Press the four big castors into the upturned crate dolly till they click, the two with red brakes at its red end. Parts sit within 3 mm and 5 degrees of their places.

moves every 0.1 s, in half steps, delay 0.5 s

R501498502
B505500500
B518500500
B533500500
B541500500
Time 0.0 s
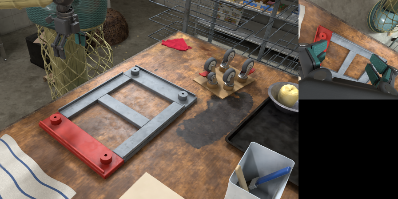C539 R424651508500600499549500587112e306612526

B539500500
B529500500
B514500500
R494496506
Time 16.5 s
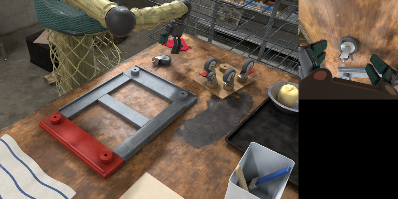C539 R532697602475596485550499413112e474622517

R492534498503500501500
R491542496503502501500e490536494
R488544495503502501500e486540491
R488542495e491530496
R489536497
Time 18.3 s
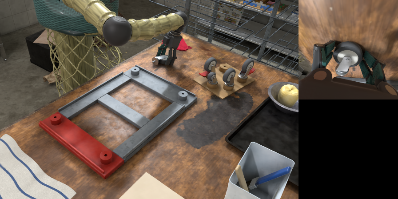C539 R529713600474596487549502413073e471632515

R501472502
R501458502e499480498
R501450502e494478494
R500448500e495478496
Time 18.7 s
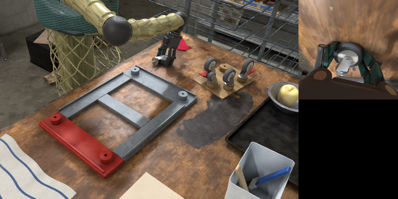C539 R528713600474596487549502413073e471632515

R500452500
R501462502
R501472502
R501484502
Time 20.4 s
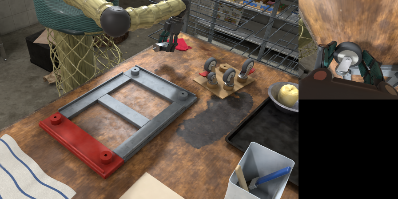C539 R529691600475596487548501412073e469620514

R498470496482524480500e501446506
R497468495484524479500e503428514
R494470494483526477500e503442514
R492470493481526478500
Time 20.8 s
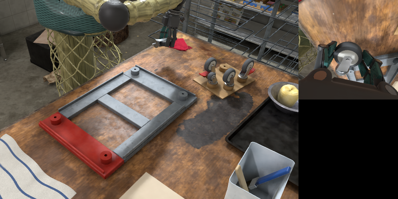C539 R529685600486597481533486407073e468614514

R490472490482524480500e501444515
R489474488484524479500e501430522
R488474486484526479500e500438521
R485476485482526480500e501430527
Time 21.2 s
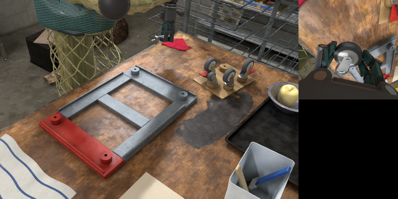C539 R528678599497595469510470405073e469603515

R484480483482524480500e503430530
R483482482483524477500e499420537
R482484483483526477500e503426539
R479486482482526480500e507426546
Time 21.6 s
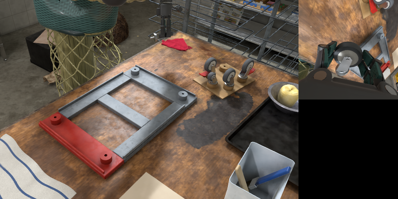C539 R526672596506590457486458410073e469590519

R480490479482526480500e508438544
R480492479484526479500e508452541
R480492479484524479500e511448551
R480492479482524480500e515442558
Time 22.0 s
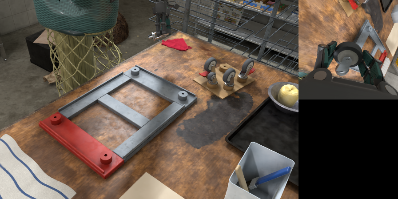C539 R523668592511582444462452421073e469575525

R479494482482526480500e519444565
R479496482481526478500e522450566
R478498480483526477500e521452573
R478498480484526479500e521466559
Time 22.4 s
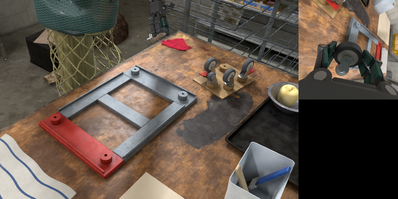C539 R518666588511573432439451438073e470561534

R479496482484526479500e521470559
R480498479482526480500e523468567
R480498479482524480500e521482552
R479498482484524479500e522492545
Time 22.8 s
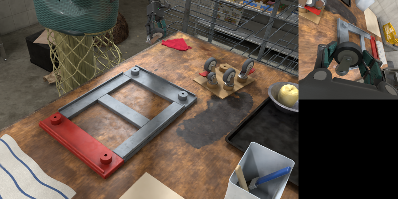C539 R513665583508561421421456458073e474549547

R478500480483526477500e525482564
R478502480483526477500e525490559
R478502485482526480500e522506533
R479506482484526479500
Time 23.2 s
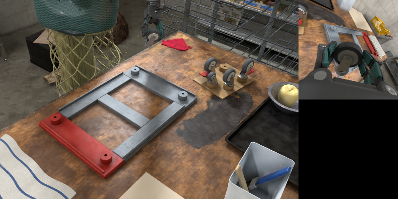C539 R509665578501549413408466480073e479542561

R480510479484526479500e525506539
R481510481482526480500e530500564
R483510489481524478500e529508546
R483514489483524477500e527520520
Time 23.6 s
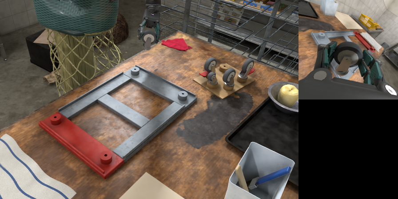C539 R504666573491539408402482502073e484539573

R484520483484526479500e524526507
R485524485484526479500e527532504
R488526491484524479500e526532502
R490530494487518484500e526534497
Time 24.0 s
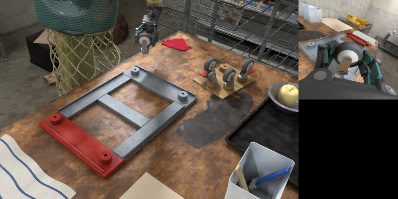C539 R499668569478529407403499523073e489541581

R490534494493510490500
R495532496
R497526499
R498516501
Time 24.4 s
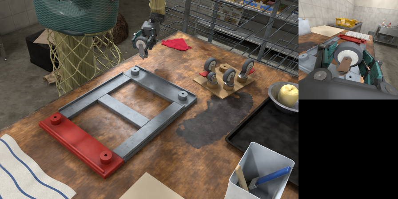C539 R495672566464522409411519540073e495546584

R500508500
hold
hold
hold
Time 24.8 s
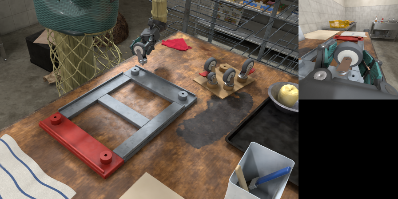C539 R494679564457519412417529547073e501554584

hold
hold
R486504503
R473506508e504508498
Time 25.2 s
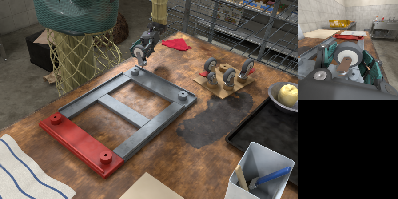C539 R494682564457520412416529547073e502556584

R466508509e503510494
R466508509
R472510506500502500500
R480508506
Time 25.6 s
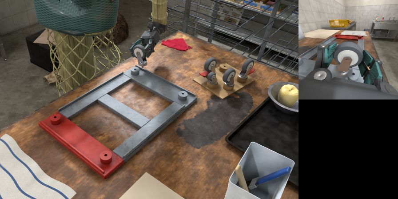C539 R493682564457520412416529547073e502556584

R488508504
R496512502
R500520500
R500526500e514528497
